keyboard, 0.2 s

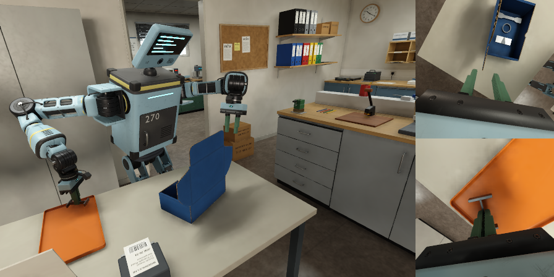R -611 572 805, 0 100 0, 8 0 -100, 3. L 91 314 931, -13 97 -20, -81 1 58, 35. Base. Camera 607, -2 35 94, 100 5 0

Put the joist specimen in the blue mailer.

R> d26 r22 s4 e2 x3
